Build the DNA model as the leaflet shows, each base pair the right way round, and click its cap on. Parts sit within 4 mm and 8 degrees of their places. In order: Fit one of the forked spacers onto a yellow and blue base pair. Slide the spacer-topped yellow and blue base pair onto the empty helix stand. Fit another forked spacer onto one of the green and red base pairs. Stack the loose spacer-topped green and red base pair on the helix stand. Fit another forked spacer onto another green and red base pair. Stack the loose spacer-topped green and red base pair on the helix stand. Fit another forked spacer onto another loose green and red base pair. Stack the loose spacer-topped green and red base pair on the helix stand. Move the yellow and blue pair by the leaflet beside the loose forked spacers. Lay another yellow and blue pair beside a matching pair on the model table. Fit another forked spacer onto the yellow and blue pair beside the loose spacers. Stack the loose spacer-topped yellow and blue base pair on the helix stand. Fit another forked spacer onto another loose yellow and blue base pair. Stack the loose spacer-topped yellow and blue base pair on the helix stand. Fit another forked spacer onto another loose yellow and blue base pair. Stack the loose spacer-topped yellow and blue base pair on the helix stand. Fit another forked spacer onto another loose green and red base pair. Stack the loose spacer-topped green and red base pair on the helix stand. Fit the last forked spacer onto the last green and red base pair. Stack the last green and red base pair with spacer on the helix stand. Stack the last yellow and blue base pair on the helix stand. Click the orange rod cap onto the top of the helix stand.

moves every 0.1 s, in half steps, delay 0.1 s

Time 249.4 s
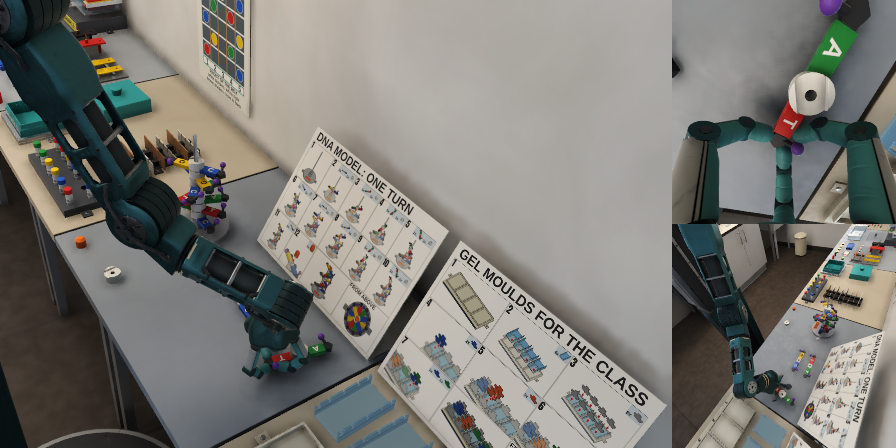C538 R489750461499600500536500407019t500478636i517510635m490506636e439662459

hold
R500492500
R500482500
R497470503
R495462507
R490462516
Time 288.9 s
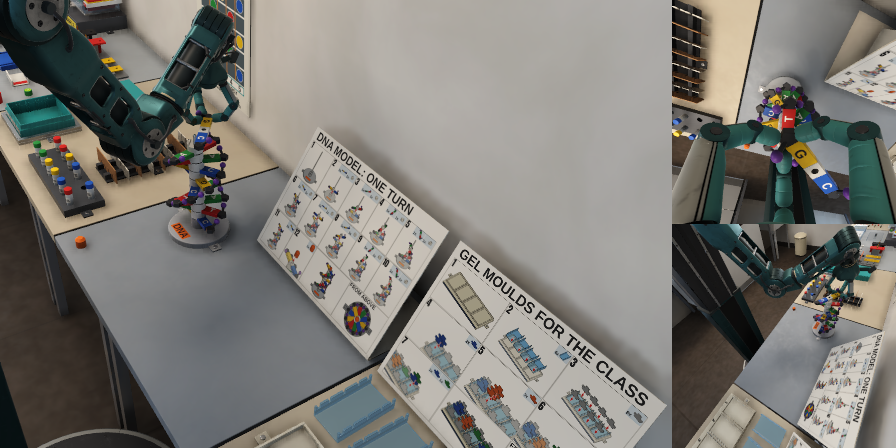C538 R443686574500600497542497409019t500487636i519511636m484509636e423658508

R486510514
R494514505
R498512501
R500504500
Rm504498497
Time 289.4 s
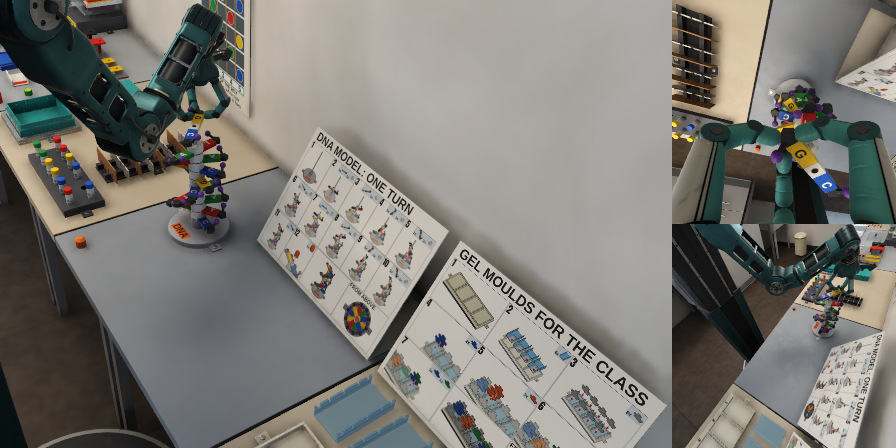C538 R439688579500600497539498408019t500487635i519511636m484509636e422658509

hold
hold
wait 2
R500504500
R501508502500500497500
R501510502i495498498
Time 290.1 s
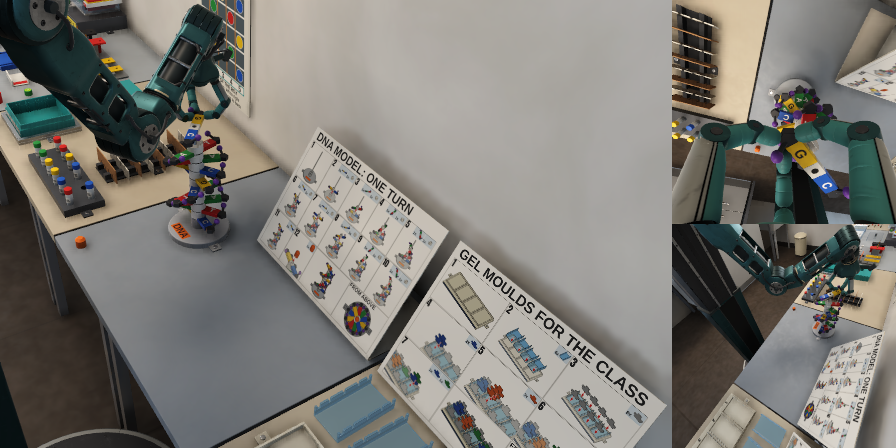C538 R439688579500600497539498408019t500487635i519511636m484509636e422658509

R500510500
R500510500i495498498
R500508500i495498498
R500506500
R500506500
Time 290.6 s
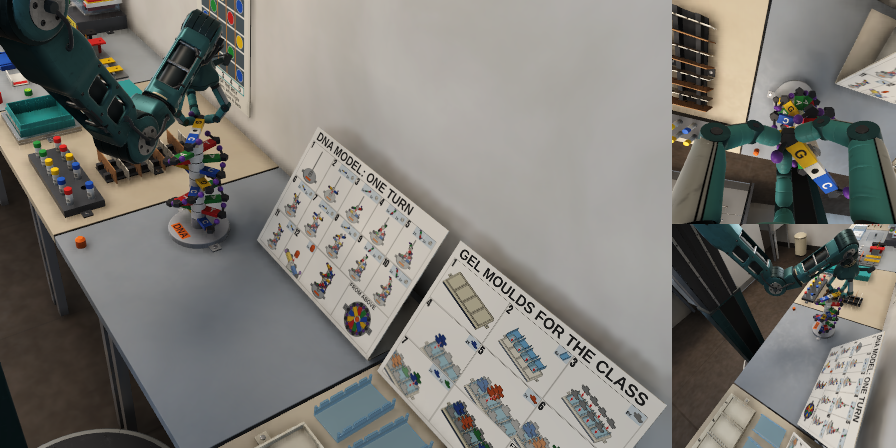C538 R439691579501600497539497408019t500487635i519511636m484509636e421658509

Ri495498498
Ri495498498
Ri495498498
Ri495498498
Ri495498498
R500494500i495498497
R500490500i495498497
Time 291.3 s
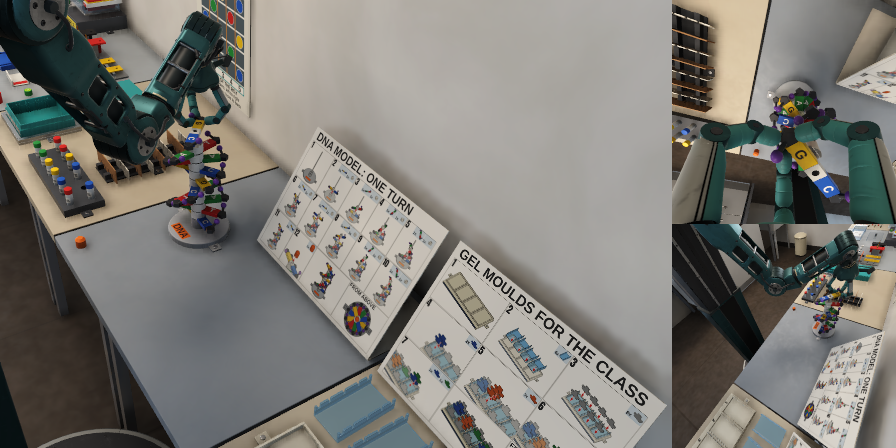C538 R439691579501600497539497408019t500487635i519511636m484509635e421658508

R500486500i495498498
R500486500i495498498
Ri495498498m505498498
Ri495498498m505499498
Ri495498498m505499498
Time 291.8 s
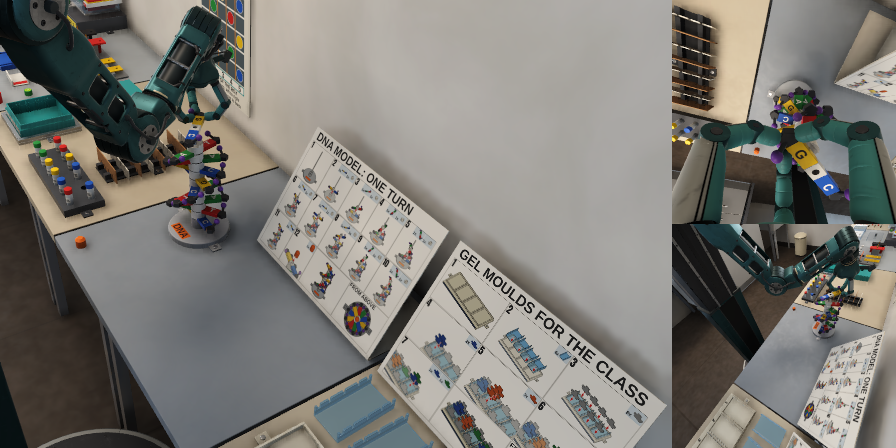C538 R439689579501600498539497408019t500487635i519511636m484509636e421658509

Ri495498497m505499497
Ri495498497m505499497
Ri495498497m505499497
Ri495499498m505499498
Ri495499498m505499498
Ri495499498m505499498
Ri495499497m505499497
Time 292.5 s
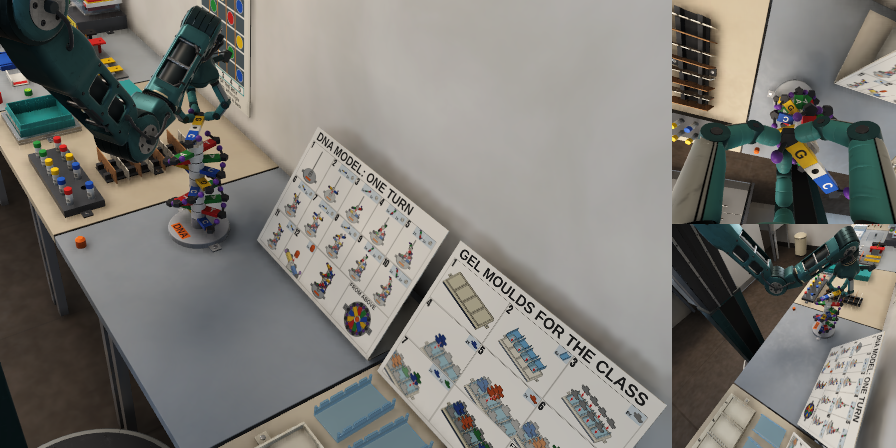C538 R439689579501600497539497408019t500487635i519511636m484509636e421658509

Ri495499497m505499497
R499502498i495499497m505499497
R499504498502500499500i495499498m505499498
R499506498i495499498m505499497
R500508500i495499498m505499497
R500508500i495499498m505499497
R500508500i495499498m505499497
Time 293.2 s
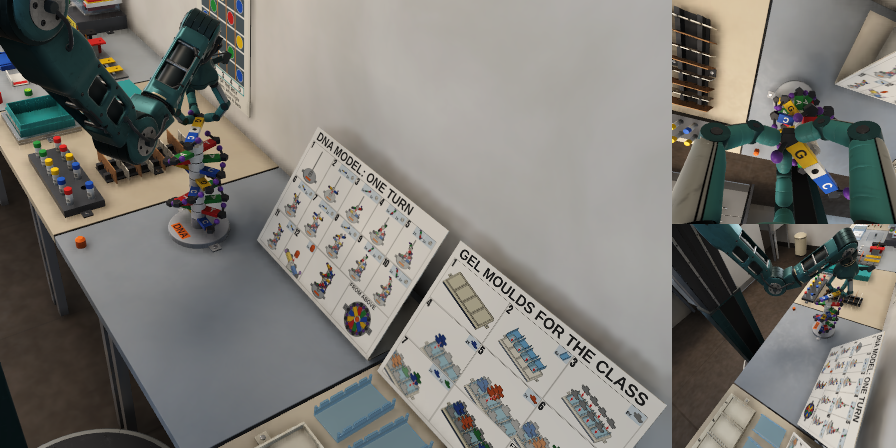C538 R439690579501600498539498408019t500487635i519511635m484509636e421658508

R500506500i495499498m505499497
R500506500i495499498m505499497
Ri494498498m505499498
Ri494498498m505499498
Ri494498498m505499498
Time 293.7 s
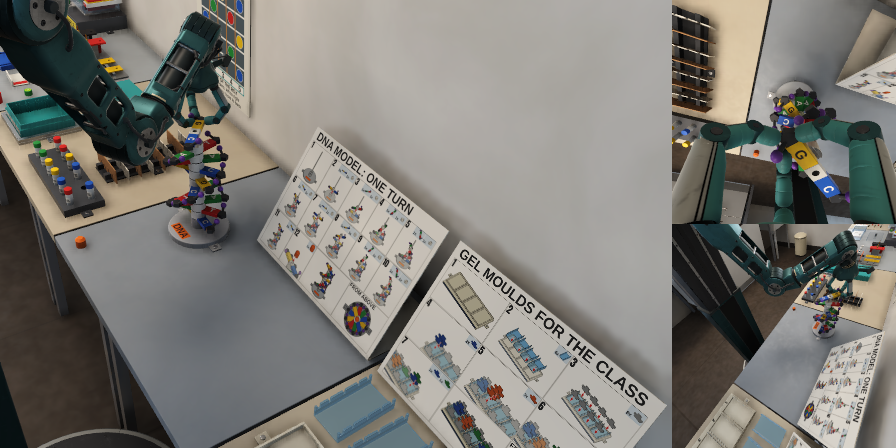C538 R439692579501600498539498408019t500487635i519511635m485509635e421659508

Ri495499498m505499497
R500498500i495499497m505499497
R500494500i495499497m505499497
R500488500i494499497m505499497
R500486500i494499498m505499497
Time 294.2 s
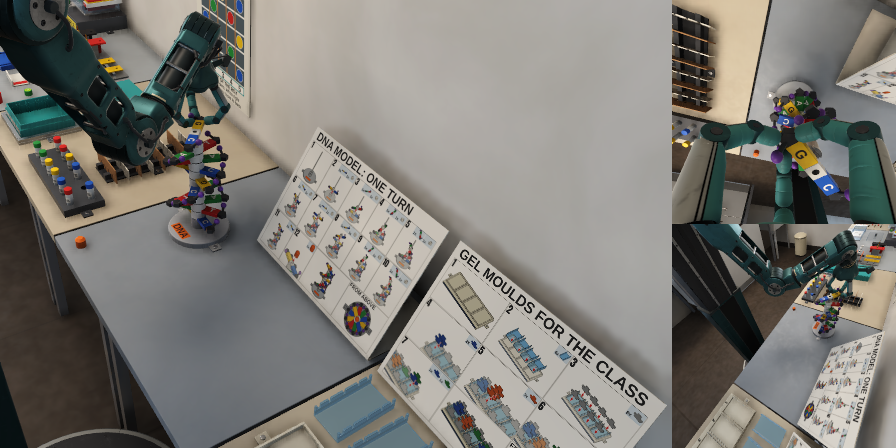C538 R439691579501600498539498408019t500487635i519511635m484509636e421659508

R500488500i494499498m505499497
R500492500t500501500i494499498m505499497
Ri494499498m505499497
Ri494499497m505499497
Rt500500499i494499497m505499497
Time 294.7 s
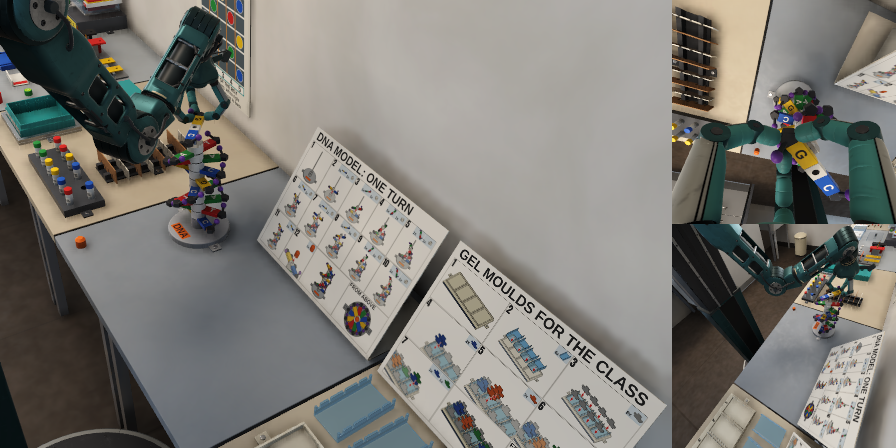C538 R439689579501600498539498408019t500487636i519511636m484509636e421658509

Ri494499497m505499497
Ri494499497m505499497
Ri495499498m505499497
Rt500501500i495499498m505499497
Ri495499498m505499497
Ri494499498m505499497
Ri494499498m505499497
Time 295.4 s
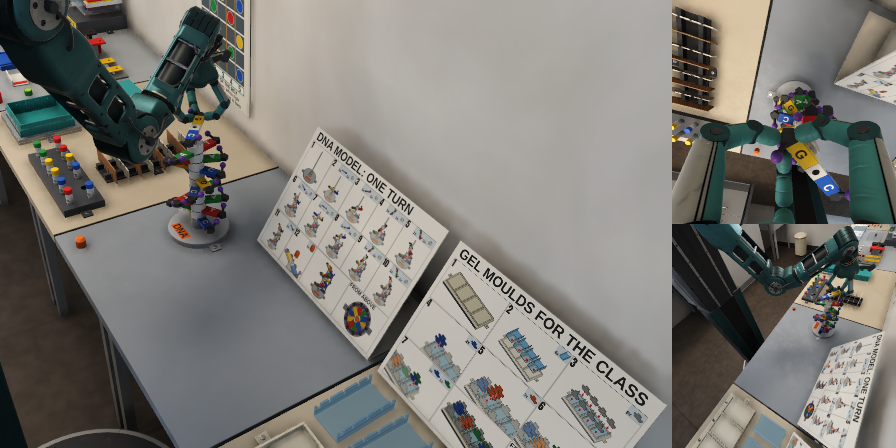C538 R439689579501600498539498408019t500487635i519511635m484509636e421658509

R500502500503500500500i494499498m505499497
R500504500504500502500i494499497m505499497
R499506498i494499497m505499497
R499508498503500500500i494499497m505499497
R500508500i494499498m505499497
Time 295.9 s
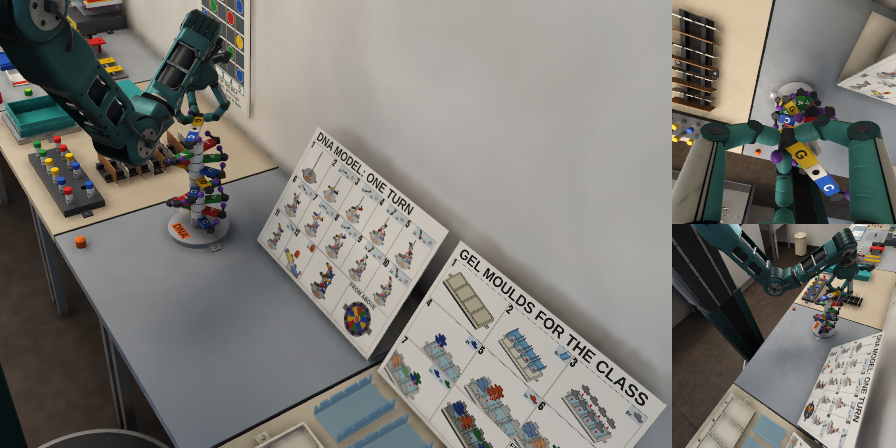C538 R439690579500600500539500408019t500487635i519511635m484509636e421659508

R500508500i494499498m505499497
R500506500i494499498m505499497
R500506500i494499497m505499497
Ri494499497m505499497
Ri494499497m505499497
